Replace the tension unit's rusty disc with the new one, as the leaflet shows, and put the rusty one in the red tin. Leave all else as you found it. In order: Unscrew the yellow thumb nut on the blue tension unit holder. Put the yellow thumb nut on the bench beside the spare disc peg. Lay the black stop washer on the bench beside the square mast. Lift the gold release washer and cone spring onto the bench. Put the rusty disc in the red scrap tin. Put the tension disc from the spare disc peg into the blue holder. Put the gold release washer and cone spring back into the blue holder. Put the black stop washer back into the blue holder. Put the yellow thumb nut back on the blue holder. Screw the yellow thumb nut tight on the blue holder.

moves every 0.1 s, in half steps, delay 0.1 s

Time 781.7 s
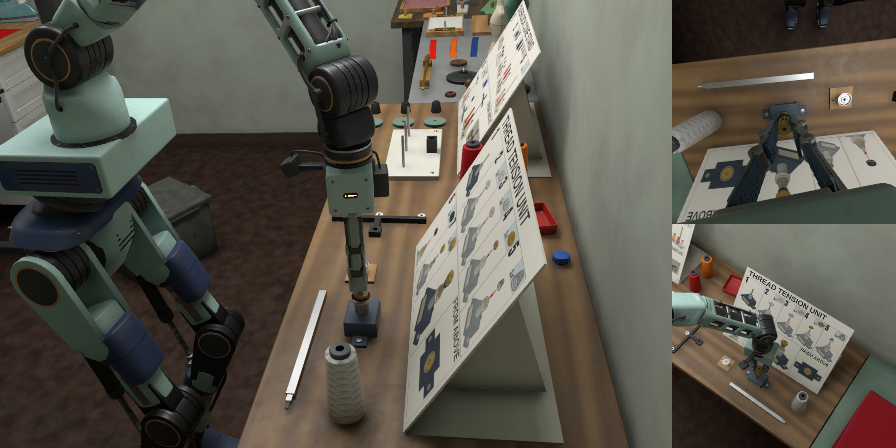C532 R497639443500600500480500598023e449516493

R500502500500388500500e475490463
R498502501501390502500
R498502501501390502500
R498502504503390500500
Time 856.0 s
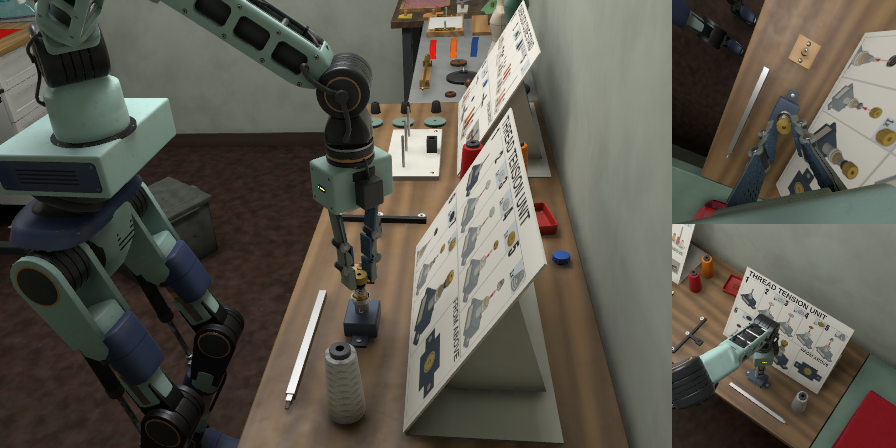C532 R498638443499600500593500537023e426521457

R500498500499610498500
R500498500500610500500
R499498498500608500500e515486526
R499498498498608501500
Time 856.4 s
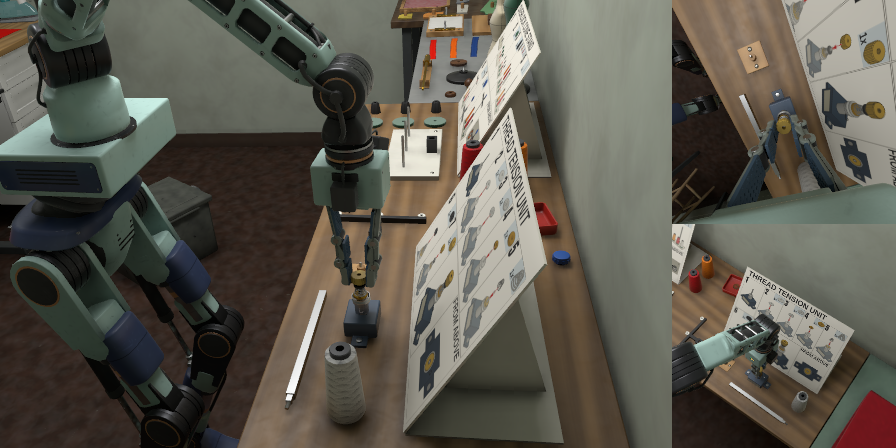C532 R498639443500600501590500457023e430517463

R499498498498608501500
R497498500498610501500
R497498500498610501500
R497498500498610501500
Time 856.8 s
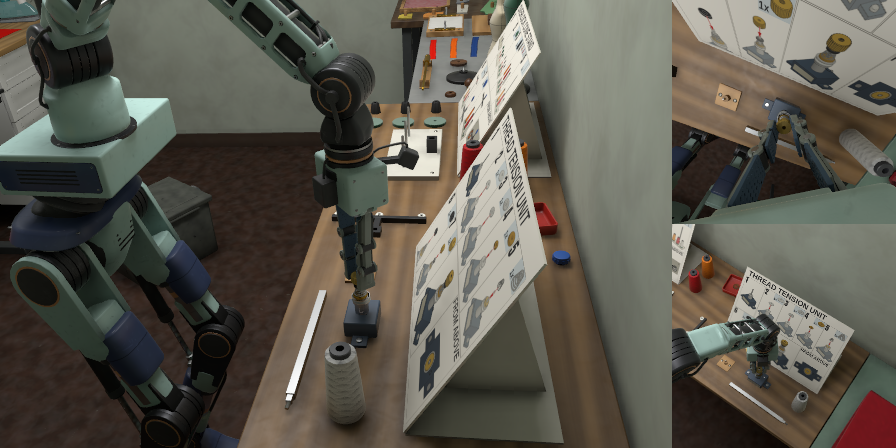C532 R498639443500600500529500404023e434515470

R497498500498608501500
R497498500498608501500
R497496500498610501500e517496527
R497496500500610503500
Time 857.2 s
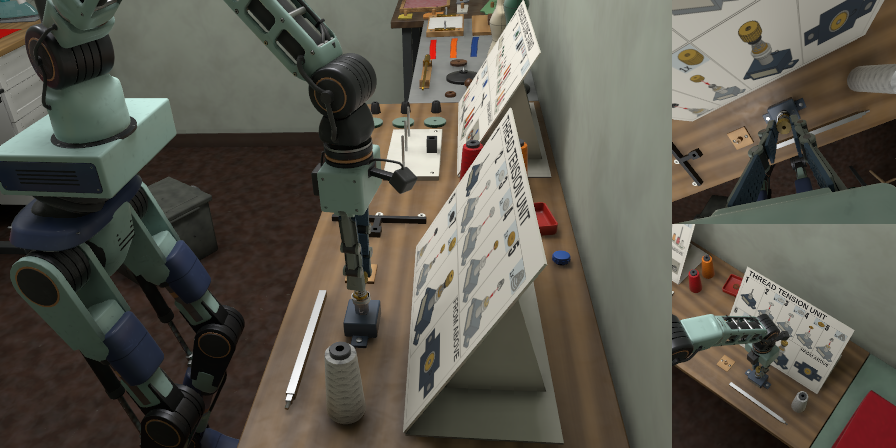C532 R498639443501600500450500413023e438514476

R497496500500610503500
R497496500498610501500
R497496500498610501500
R497496500498608501500
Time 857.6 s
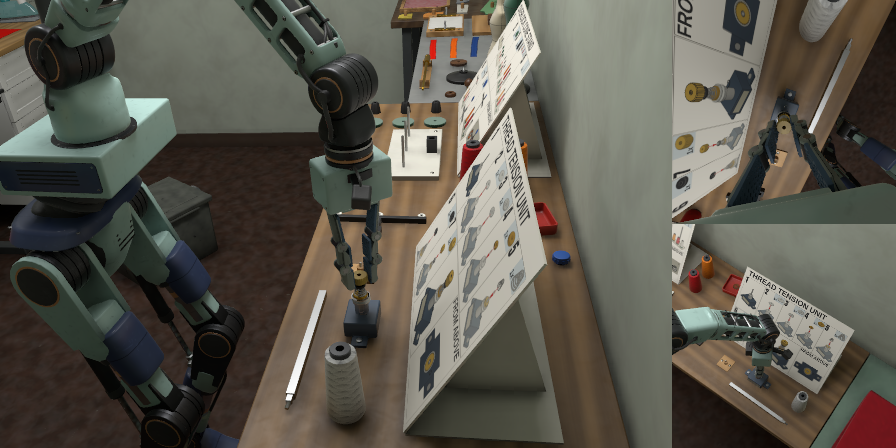C532 R498639443500600501403501478023e442514482

R497496500498610501500
R499496498498608501500
R499496498498610501500
R499496498498610501500
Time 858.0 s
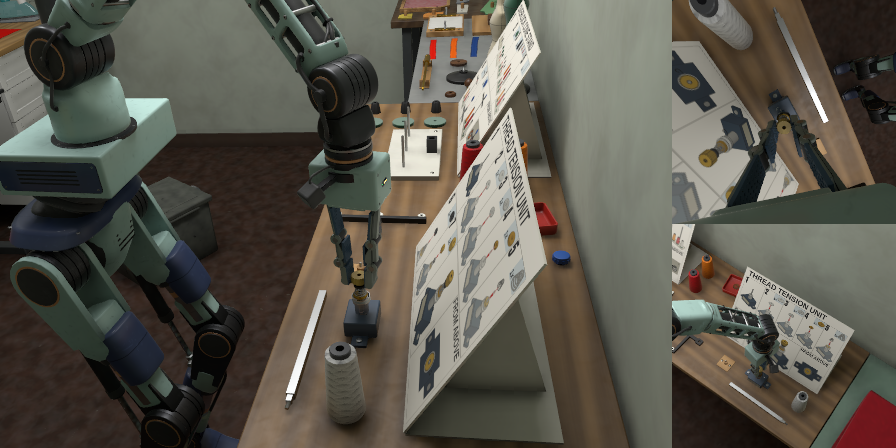C532 R498639443501600500417500556023e447515489

R499496498498610501500
R499496498498610501500
R499496498498610501500
R499496498500608500500
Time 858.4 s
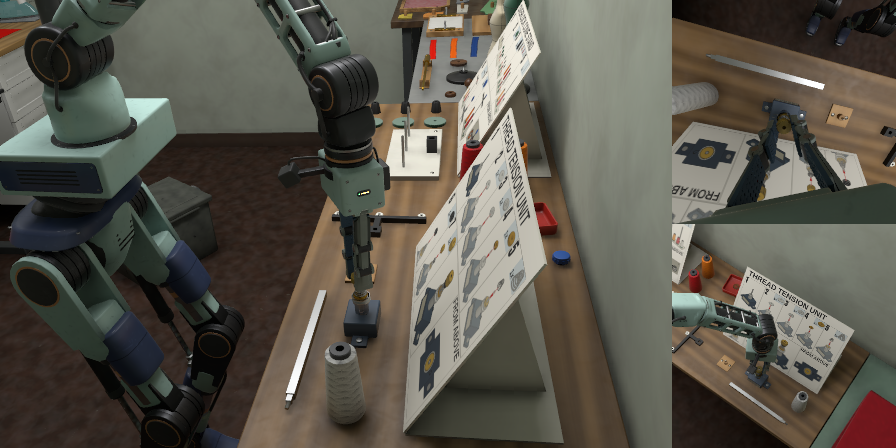C532 R498639443500600500485500599023e452517496

R499496498500602500500
R499494498498570501500
R499494498498534501511
R499494498500512500500
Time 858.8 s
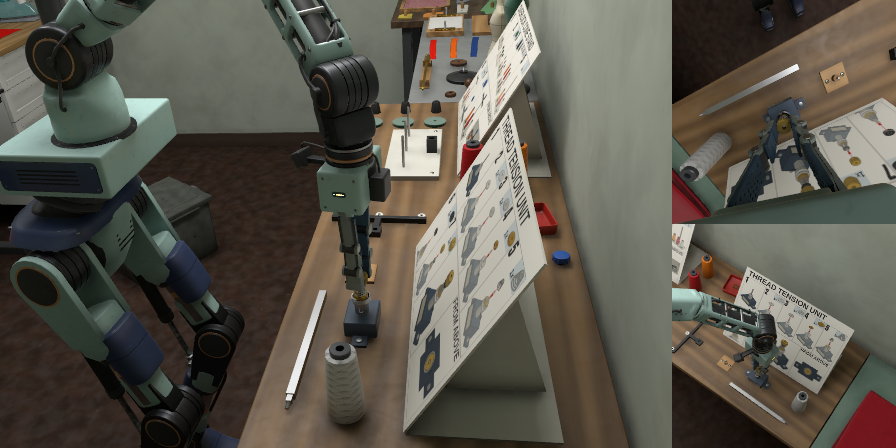C532 R498639443500600500538500592023e454519500

hold
hold
R501504502498492501500
R500502500498454501500
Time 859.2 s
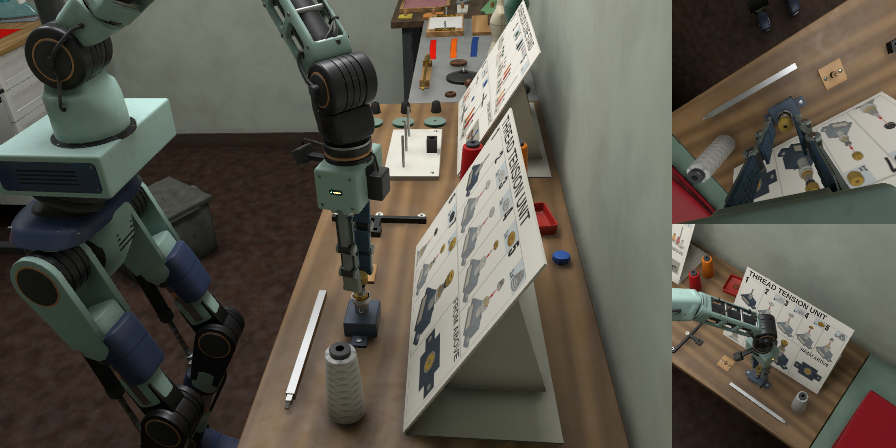C532 R498638443500600500538500593034e454519501

R498502501501412502500e481486472
R498500501501394502500
R500500500500390500500
R501500502502388499500
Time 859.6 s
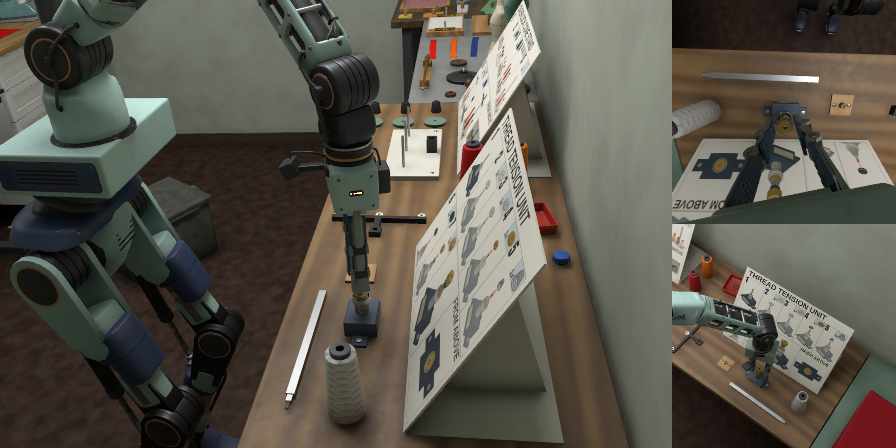C532 R498638443500600500466500594034e450516495

R500500500503388500500
R500500500501390502500
R500500500500390500500
R500500500502390499500
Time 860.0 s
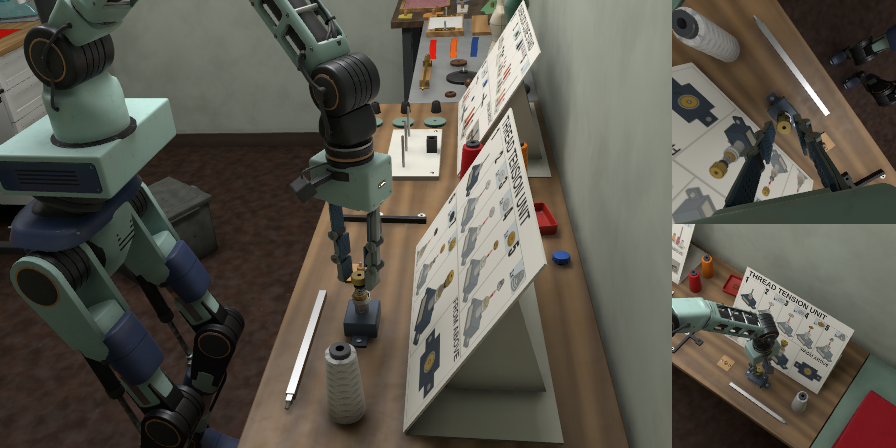C532 R498638443500600500407500538034e446514488

R500500500502390499500
R500500500500392500500
R500500500500390500500
R500500500501390502500
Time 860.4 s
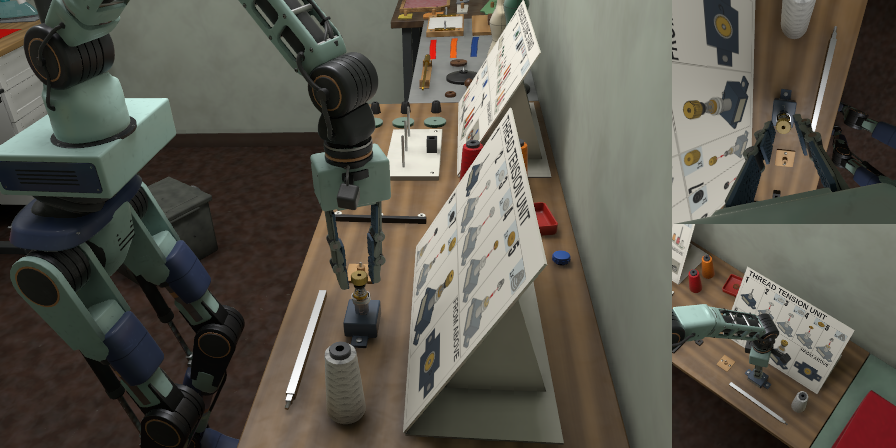C532 R498638443500600500410500457034e442513481

R500500500501390502500
R501500502500390500500
R500500500502390499500
R500500500502390499500
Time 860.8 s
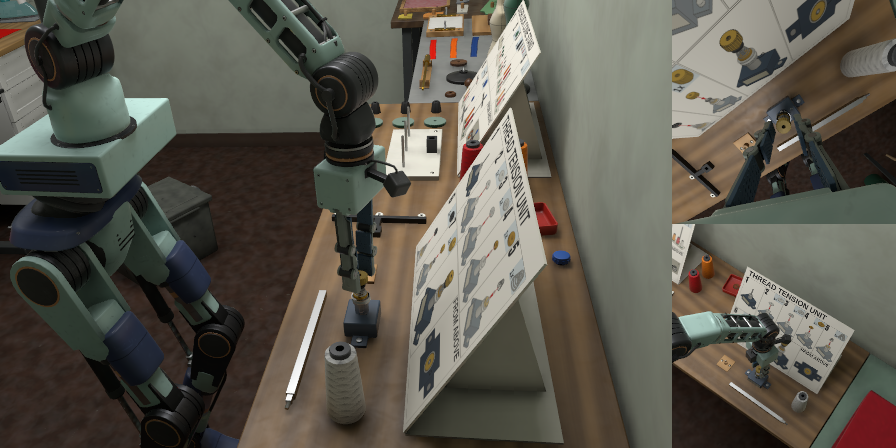C532 R498638443500600500471500404034e437514475

R500500500500390500500
R498500501500390500500e477508465
R498502501500388500500
R499502498500388500500
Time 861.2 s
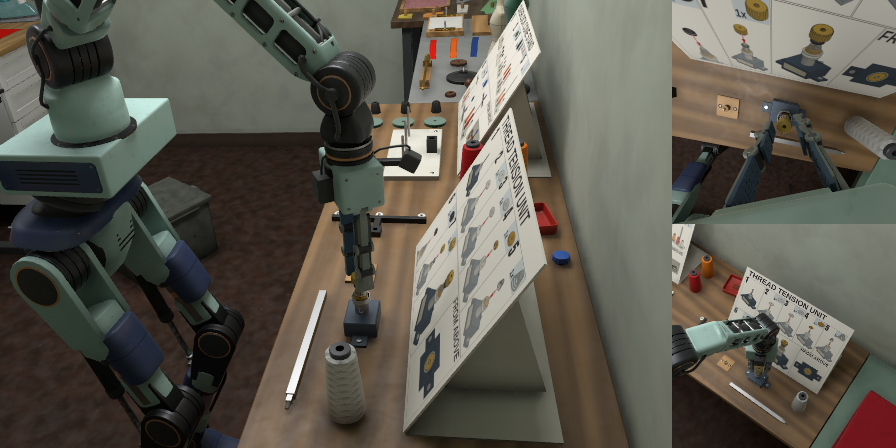C532 R497638443500600500552500414034e432515468

R501500502501390502500
R501500502501392502500
R500500500502390499500
R500500500502390499500
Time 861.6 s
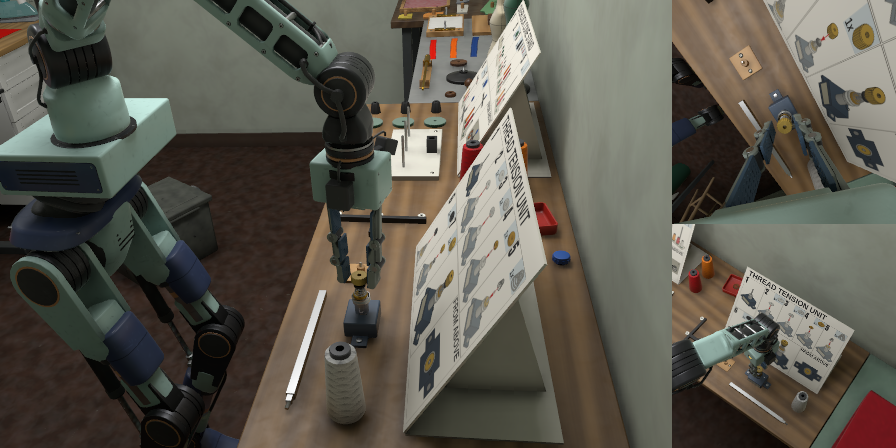C532 R498638443500600500598500481034e428518462

R500500500500390500500
R501500502500390500500
R500500500502396499500
R499502498502436499500
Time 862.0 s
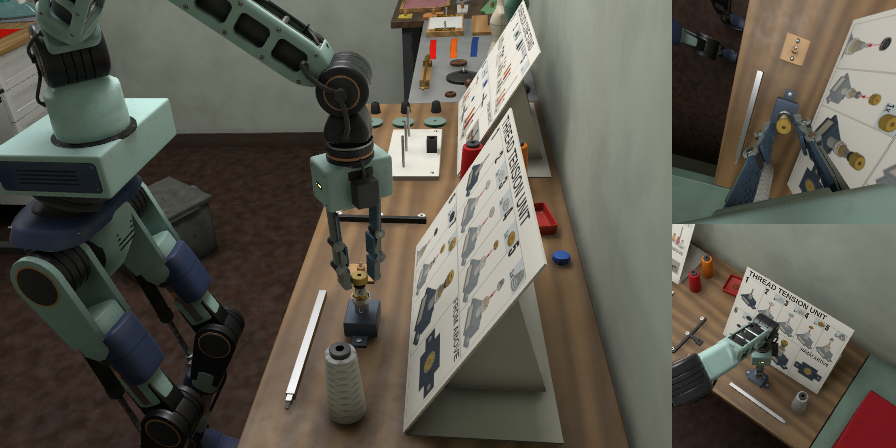C532 R498638443500600500582500558034e425522456

R500500500500478500500
R501500502
R500500500500500500483
hold
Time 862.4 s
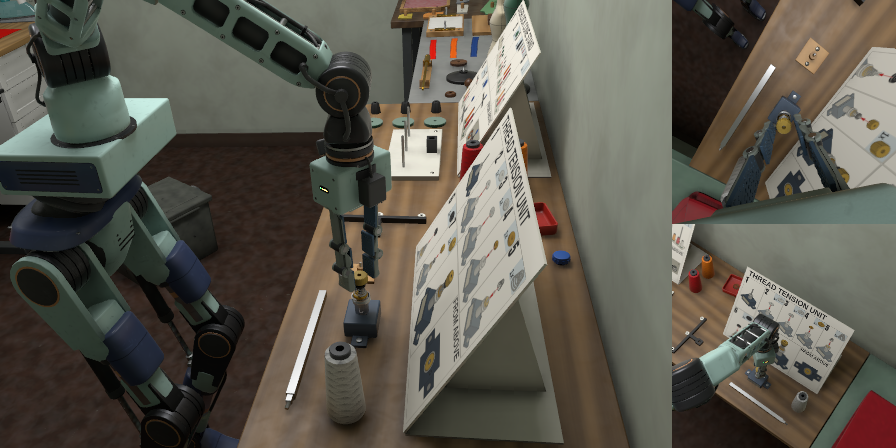C532 R498638443500600500575500566032e424522455

hold
hold
hold
hold
R500500500500502500492
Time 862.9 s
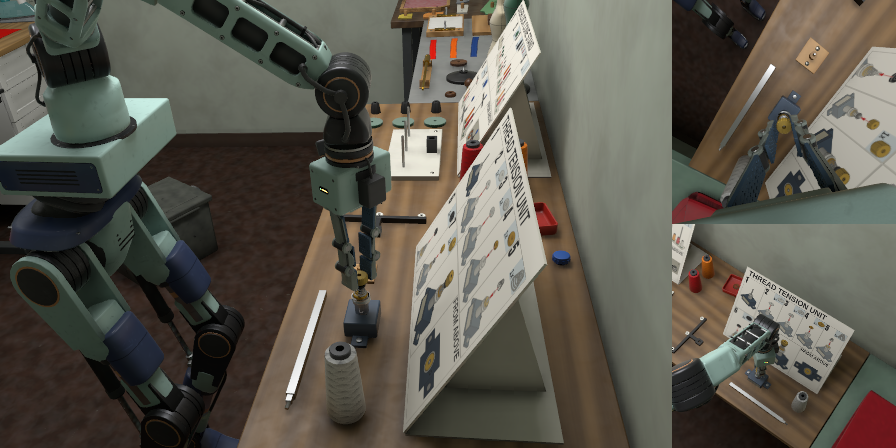C532 R498638443500600500575500566023e424522455

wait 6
R500502500
hold
hold
R500502500500544500500e505494506
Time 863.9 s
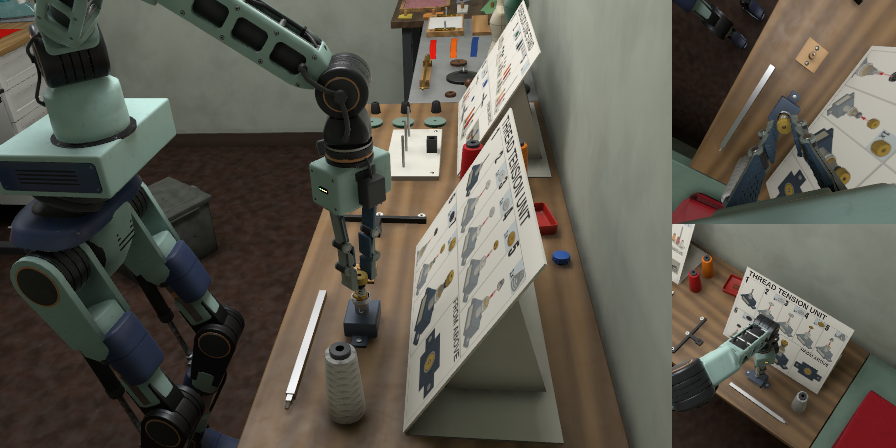C532 R498638443500600500576500565023e424522455

R500502500500590500500
R500502500500608500500
R500502500498610501500
R500502500498610501500
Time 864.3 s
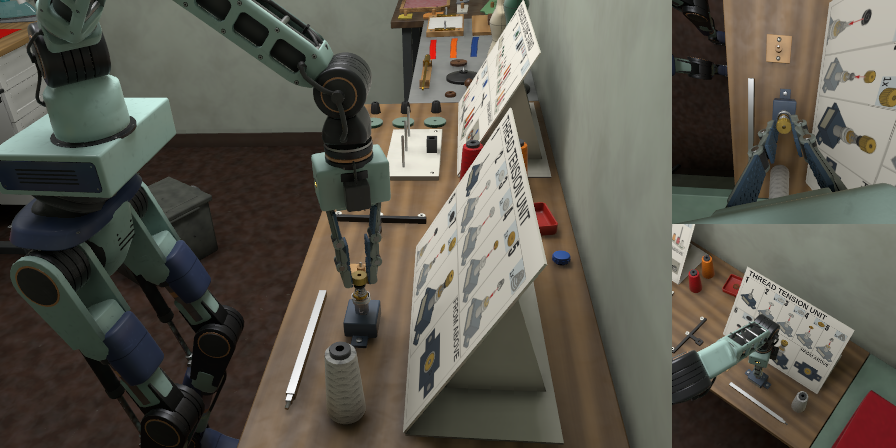C532 R498638443500600500600500497023e428519460

R500502500498610501500
R499502498500610500500
R499502498500610500500
R499502498500610503500
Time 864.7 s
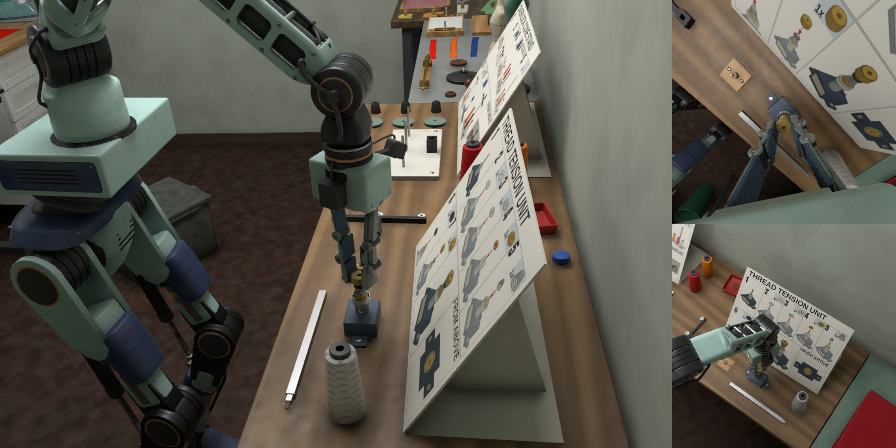C532 R498638443501600500566500424023e432516467

R499502498500610503500e519494526
R497502500498610501500
R497502500500608500500
R497502500500608500500
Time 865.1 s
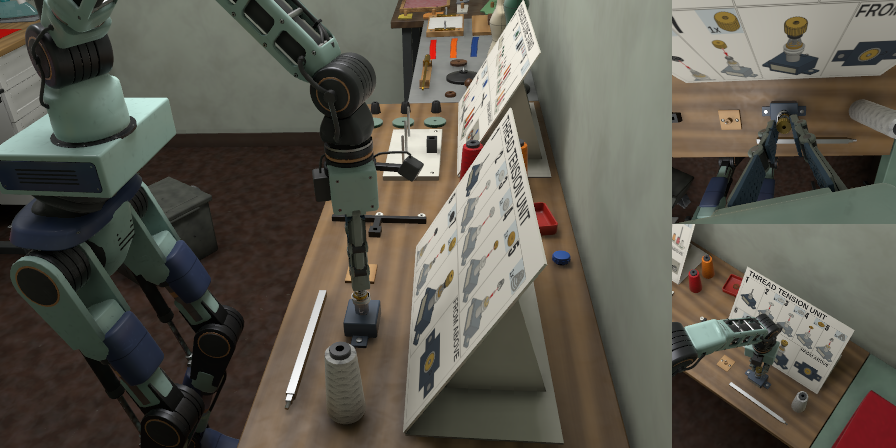C532 R498638443501600500489500401023e436514473

R497502500500610503500
R497502500500610503500
R497502500498610501500
R497502500498608501500
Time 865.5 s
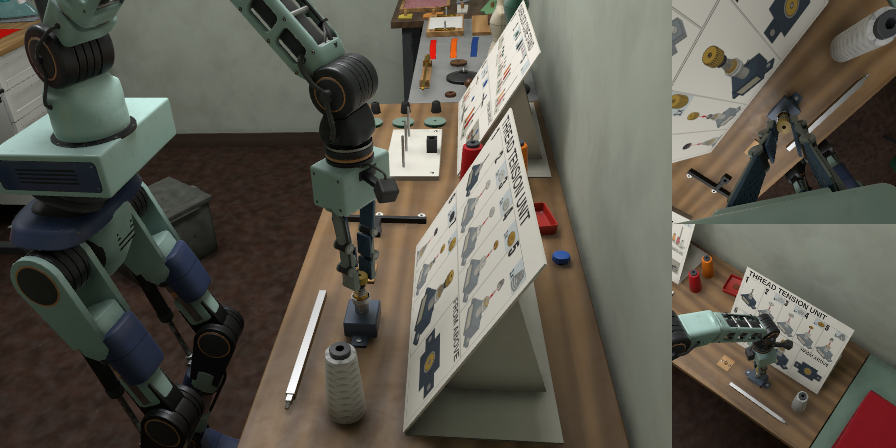C532 R498639443500600500419500441023e441513480

R497502500498610501500
R499502498498608501500
R499500498498610501500
R499500498498610501500
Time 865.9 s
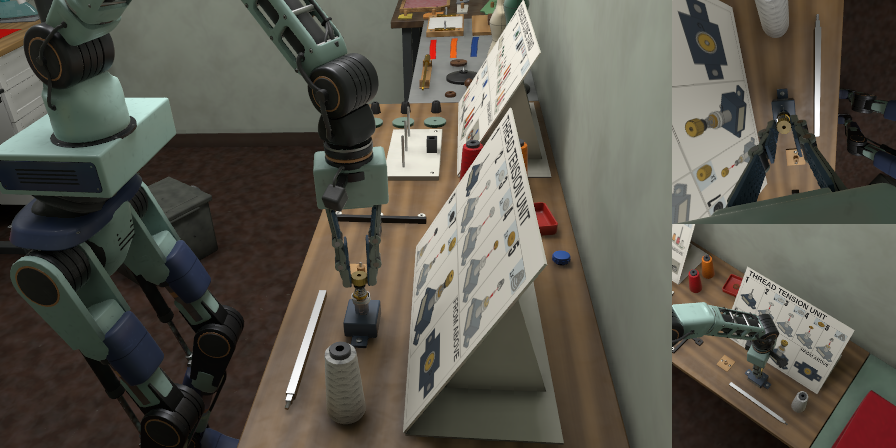C532 R498639443500600500402500519023e445514486

R499500498498608501500
R499500498498608501500
R499500498500608500500e516508525
R499500498498610501500
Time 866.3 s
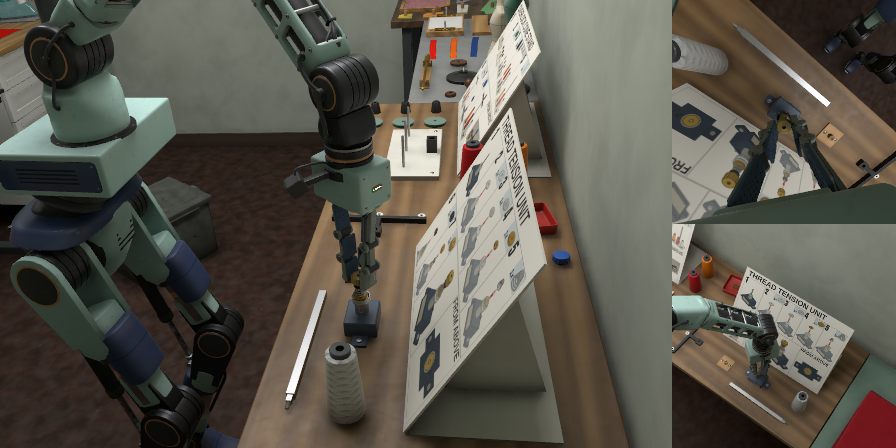C532 R498639443500600500447500585023e449516493

R499500498498610501500
R499500498498610501500
R499500498498602501500
R499500498498570501500
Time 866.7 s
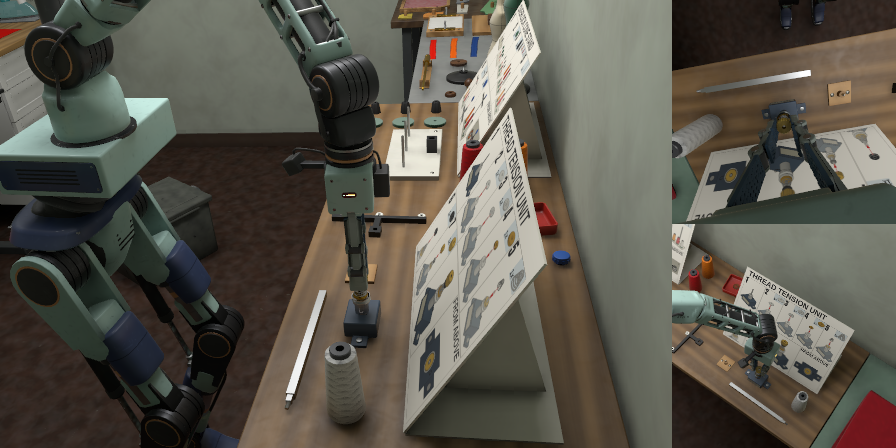C532 R498639443500600501525499597023e454518499

R499500498498534501510
R499500498498512501500
hold
R501500502
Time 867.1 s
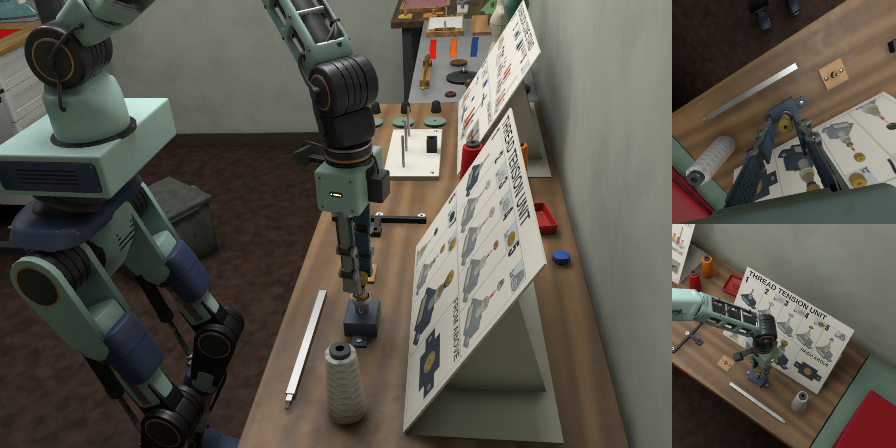C532 R497639443500600500540500592033e455519500

R500500500500492500500
R500500500500454500500
R500500500500414500500
R500500500500396500500
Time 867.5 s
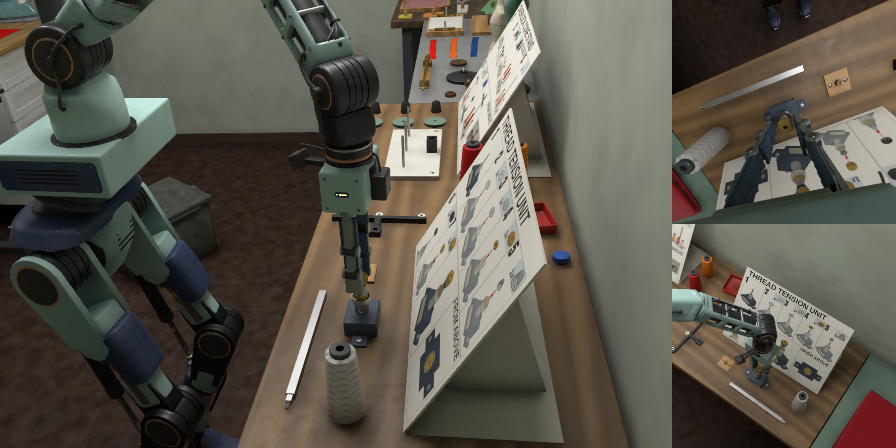C532 R498639443500600500508500600033e453518498

R500500500500394500500
R500500500501394502500
R500500500501392502500
R500500500502392499500
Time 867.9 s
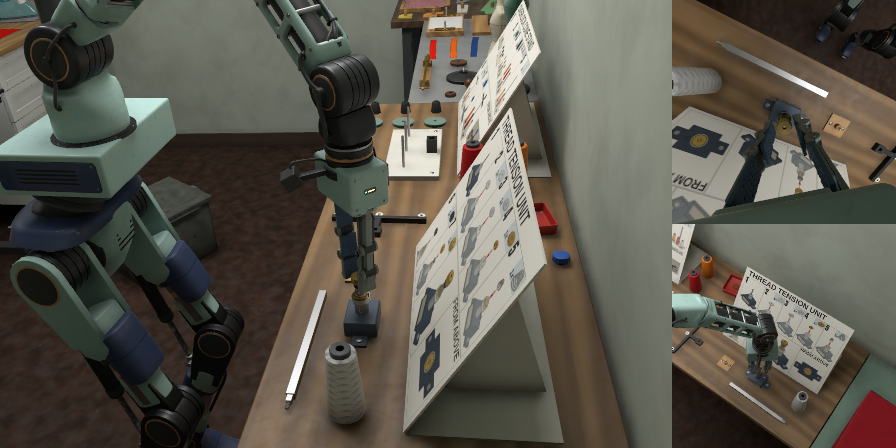C532 R498639443499600500434500575033e449516492

R500500500502392499500
R500500500501394502500
R501500502501394502500e477496465
R500500500500392500500
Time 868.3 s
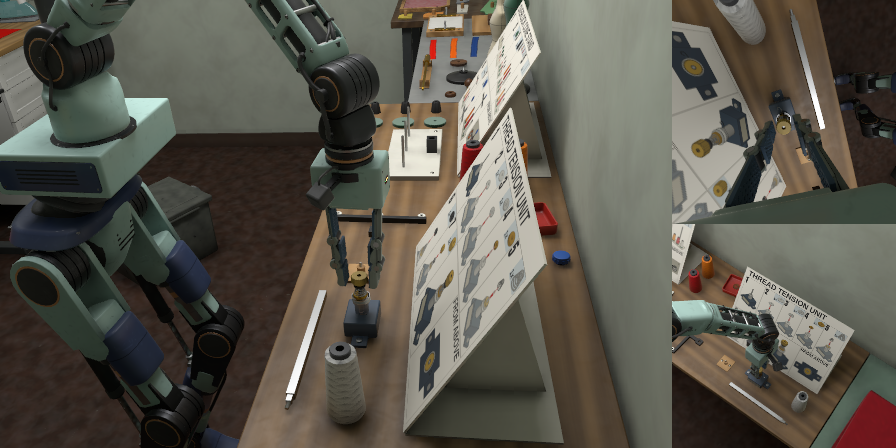C532 R498639443499600500400499503033e444514485

R499500498502394499500
R501500502502394499500
R500500500500394500500
R500500500500394500500
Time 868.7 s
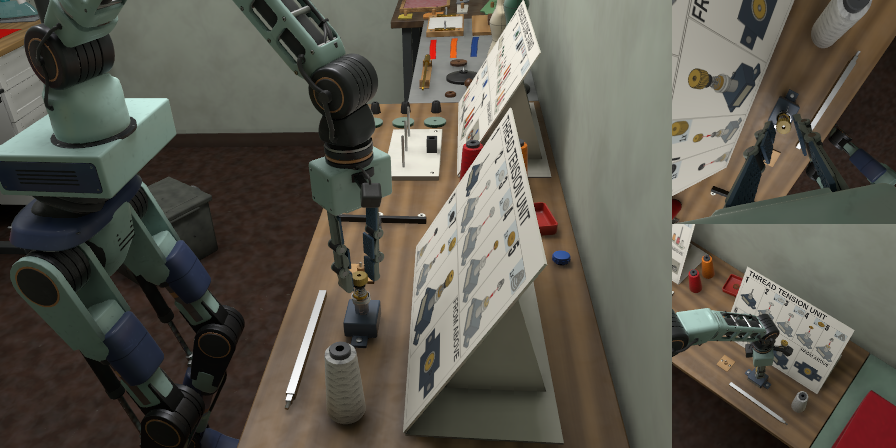C532 R498639443500600500429500430033e440514478

R500500500501392502500
R500502500501394502500
R500500500500394500500
R498500501502392499500
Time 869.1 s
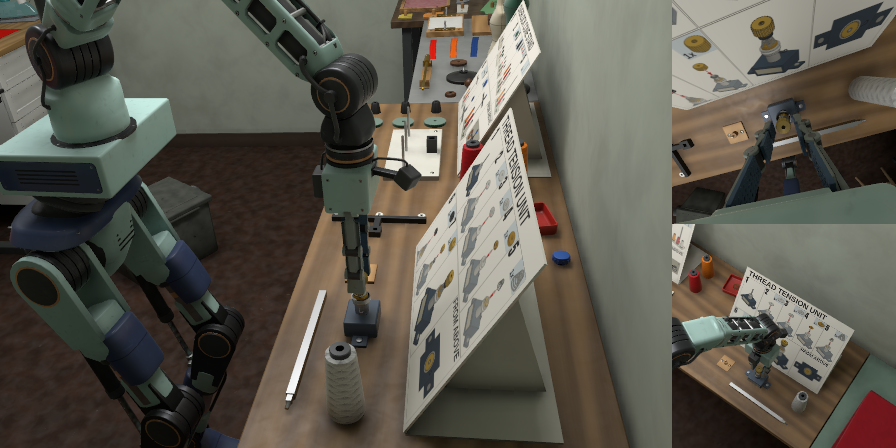C532 R498639443500600500501500400033e436515472

R498500501502392499500
R500502500500394500500
R500500500500392500500
R500500500500394500500
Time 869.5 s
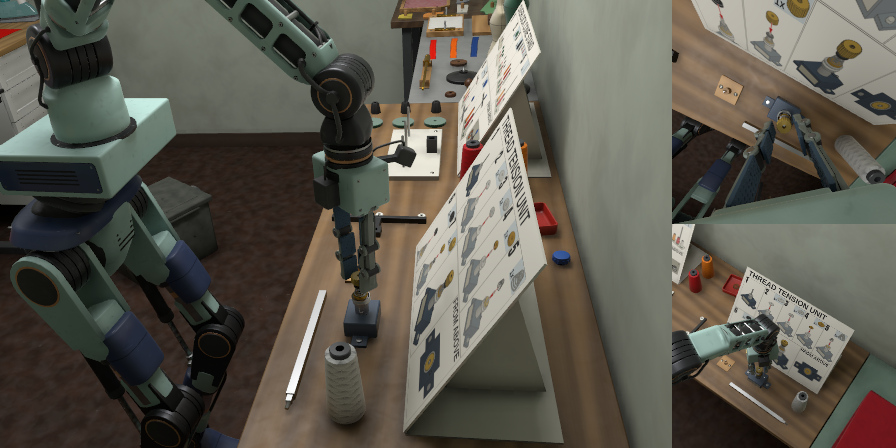C532 R498639443500600500574500432033e431516466

R500500500500394500500
R500502500500394500500
R500500500500394500500
R500500500500392500500e479520465
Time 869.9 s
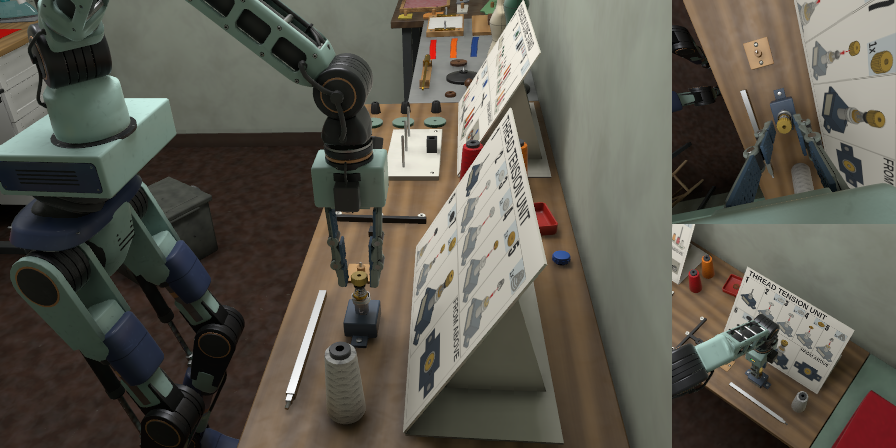C532 R498639443500600500600500506033e427519460

R501500502500400500500
R500502500502438499500
R500500500502478499500
R500500500500496500500
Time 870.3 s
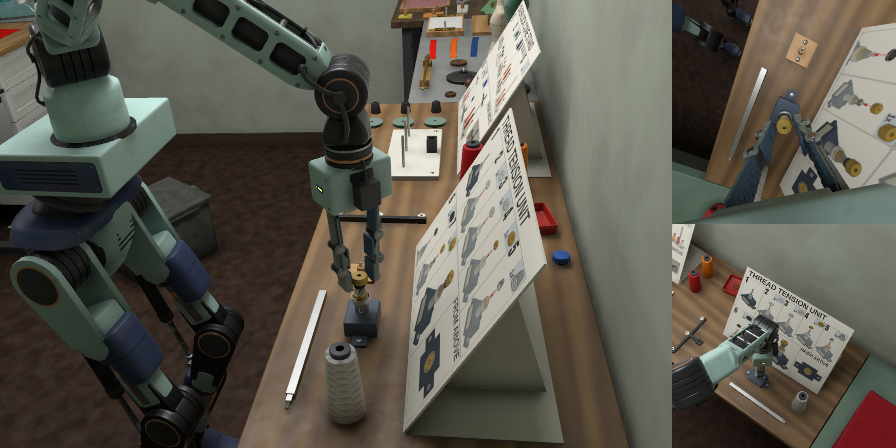C532 R498639443500600500586500552033e424522455

R500500500500500500484
hold
R500500500
hold
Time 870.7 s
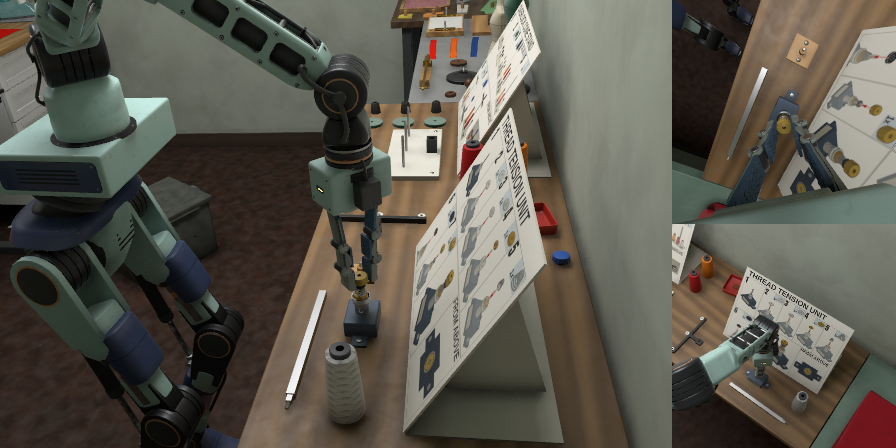C532 R498639443500600500585500552024e424522455

hold
hold
R500500500500500500490
hold
hold
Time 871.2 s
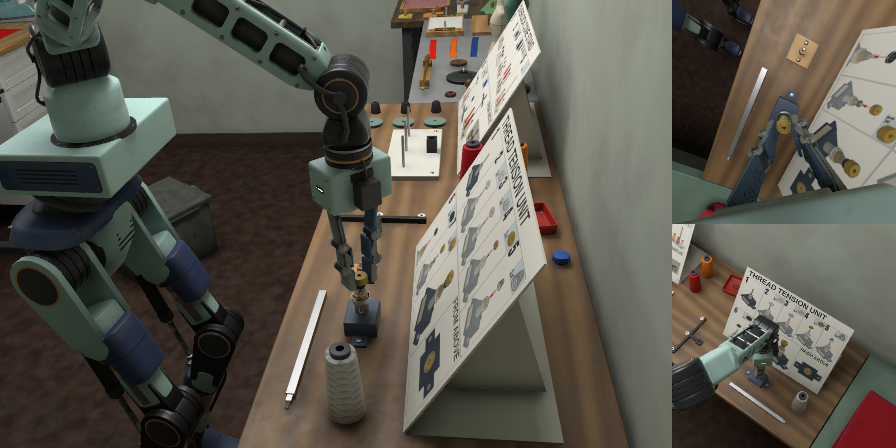C532 R498639443500600500585500552023e424522455

hold
hold
R500500500498546501500
R500500500500590503500
R500500500501606502500
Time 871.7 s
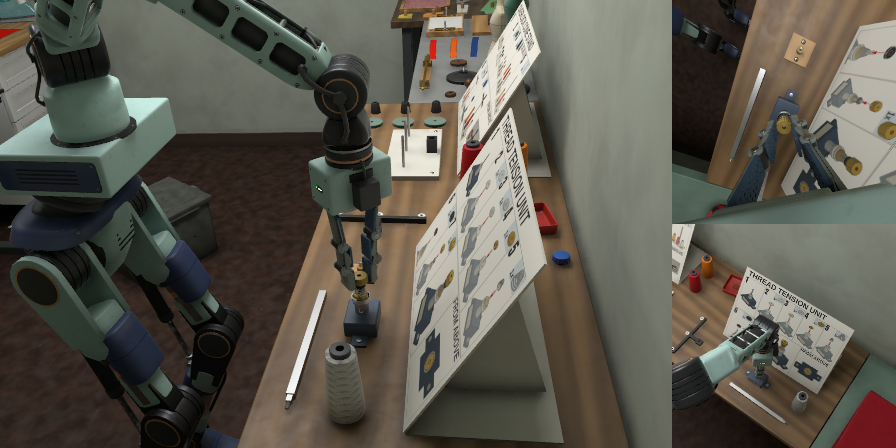C532 R498639443500600500595500531023e426520458

R500500500498608501500
R500500500498608501500
R499500498498608501500
R499500498498606501500
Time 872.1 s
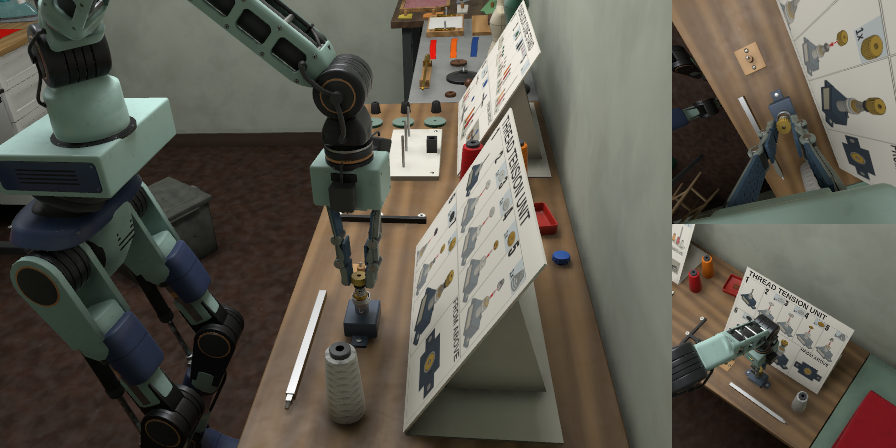C532 R498639443500600500588500452023e431517464

R499500498498606501500
R497500500500606500500
R497500500500608500500
R497500500500608503500
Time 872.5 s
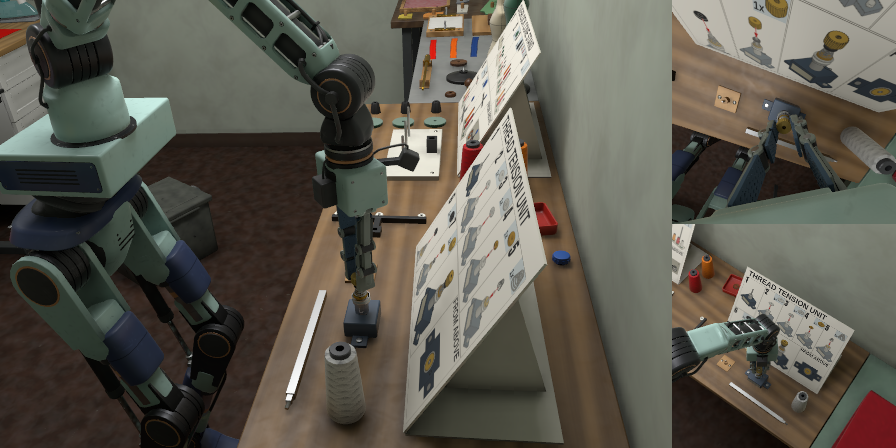C532 R498639443501600500527500404023e435514471

R497500500500606503500e519498526
R497500500498608501500
R497500500498608501500
R497498500498608501500
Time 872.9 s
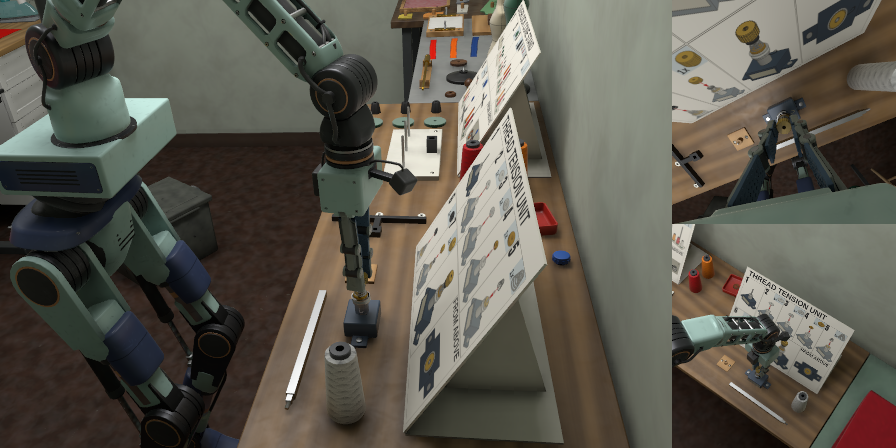C532 R498639443500600500449500414023e439514477

R497498500500608500500
R497498500500606500500
R497498500498606501500
R499498498498608501500
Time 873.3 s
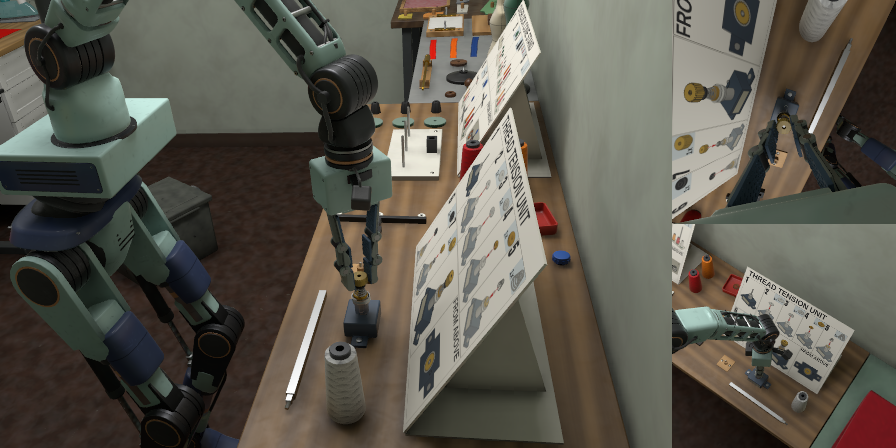C532 R498639443501600500403501477023e443514484

R499498498498608501500
R499498498498606501500
R499498498498606501500
R499498498498608501500
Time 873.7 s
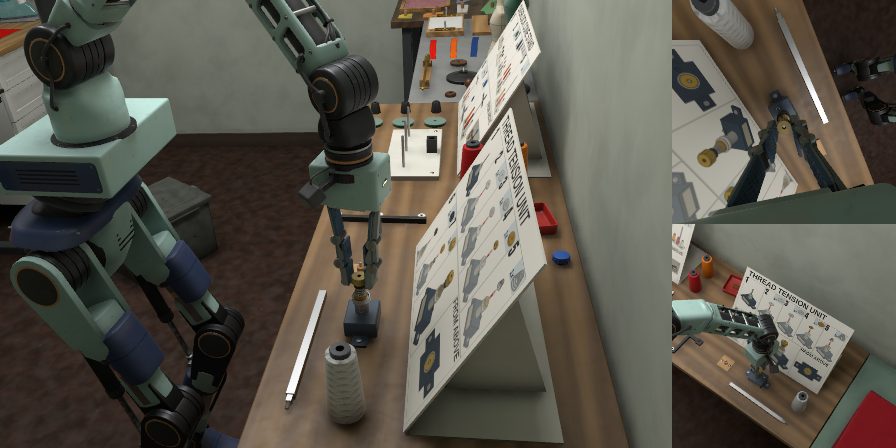C532 R498639443500600500417500555023e448515490

R499498498500604500500
R499498498500578500500
R500500500500476500500
hold
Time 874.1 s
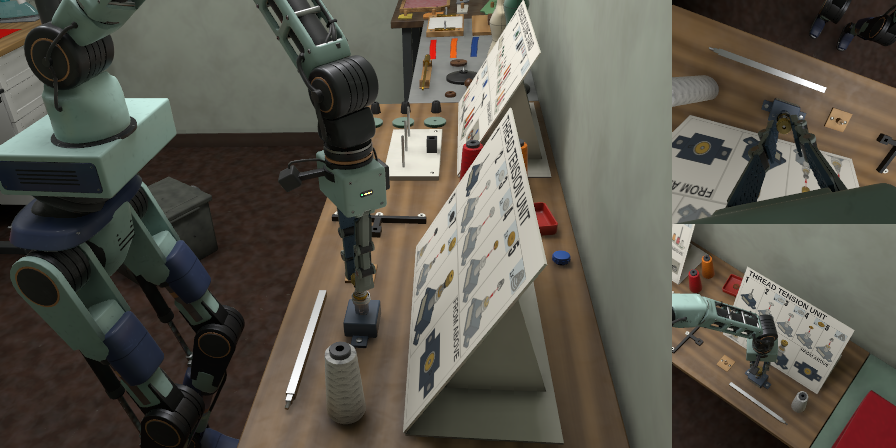C532 R498639443500600501461500592023e450516493

hold
hold
hold
R500498500500498500522
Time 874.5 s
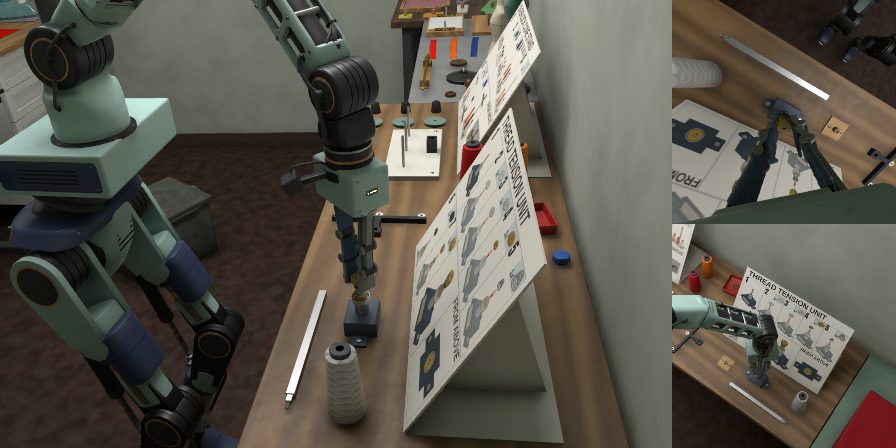C532 R498639443500600500443500582023e449516493

hold
hold
hold
hold
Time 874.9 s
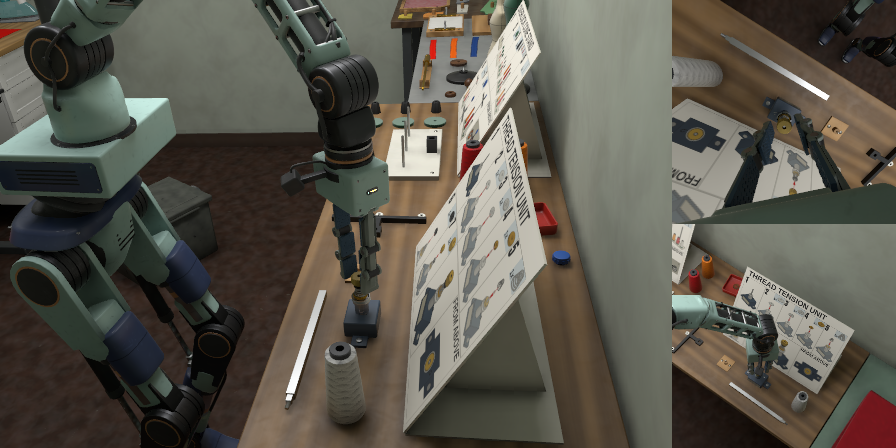C532 R498639443500600500443500582045e449516493

hold
R500498500
R500492500
R500482500
R500466500
